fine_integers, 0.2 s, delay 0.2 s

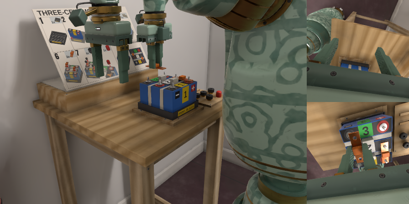R 412 31 161, 1 -1 -100, -1 -100 1, 19. L 355 255 184, -1 0 -100, 100 0 -1, 80. Base. Camera -107 615 336, 63 -69 -36, -74 -67 -2
41243,3094,16119,31288,-136,154,1950,35455,25508,18355,-22207,-22113,78,7983,0,0,0

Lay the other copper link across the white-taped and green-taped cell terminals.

40631,4830,13845,31347,-74,106,50,35458,25500,18354,-22211,-22119,88,7983,-2,-1,-2
